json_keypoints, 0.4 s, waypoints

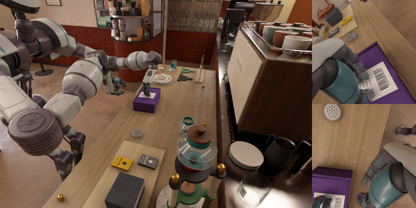R 548 73 204, 43 74 -52, -27 -45 -85, 7, tips 21 39 153, 24 78 155, 9 54 92. L 677 228 94, 0 0 -100, 9 100 0, 23, tips 24 -37 153, 30 -80 154, 6 -80 154. Base. Camera 853 -775 693, -9 82 -57, 99 12 1
{"right": {"points": [495.9, -15.4, 266.2, 551.4, 79.0, 215.2, 544.2, 66.8, 192.0], "thumb": [21.4, 38.5, 153.2], "index": [23.5, 77.9, 154.6], "middle": [8.9, 54.3, 92.3]}, "left": {"points": [676.3, 228.1, 213.7, 678.9, 249.5, 93.8, 674.9, 207.0, 93.7], "thumb": [24.2, -36.8, 152.7], "index": [29.7, -80.3, 154.0], "middle": [5.8, -79.6, 153.8]}, "base": [0.0, 0.0, 0.000]}

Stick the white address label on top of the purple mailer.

{"right": {"points": [497.4, -15.2, 265.6, 552.7, 79.1, 214.4, 545.5, 67.1, 191.4], "index": [23.3, 77.3, 155.0], "middle": [8.9, 54.3, 92.4]}, "left": {"points": [707.9, 225.4, 208.9, 711.1, 248.2, 88.9, 706.7, 202.5, 88.9], "thumb": [18.0, -33.9, 153.7], "index": [29.7, -80.3, 155.0], "middle": [5.2, -81.8, 154.9]}, "base": [0.1, 0.0, 0.000]}
